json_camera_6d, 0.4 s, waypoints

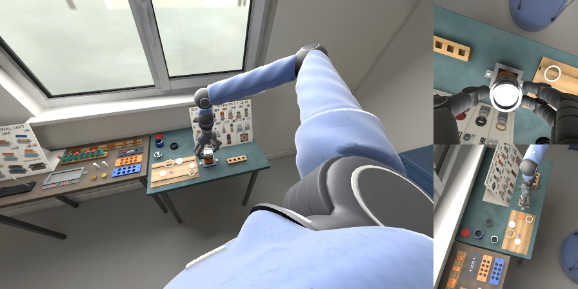R -52 54 883, 0 69 72, -87 35 -34, 60, tips 0 -42 168, 15 40 169, -15 40 169. Head -35 46. Camera 764, 0 -69 -72
{"arm": {"position": [-0.052, 0.054, 0.883], "rotation": [0.488, 0.628, -0.607, -0.873, 0.352, -0.337], "gripper": 0.060, "thumb": [0.000, -0.042, 0.168], "index": [0.015, 0.040, 0.169], "middle": [-0.015, 0.040, 0.169]}, "head": [-0.606, 0.803]}

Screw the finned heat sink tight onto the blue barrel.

{"arm": {"position": [-0.053, 0.053, 0.883], "rotation": [0.960, 0.202, -0.195, -0.281, 0.694, -0.663], "gripper": 0.060, "thumb": [0.000, -0.042, 0.168], "index": [0.015, 0.040, 0.168], "middle": [-0.015, 0.040, 0.169]}, "head": [-0.604, 0.803]}
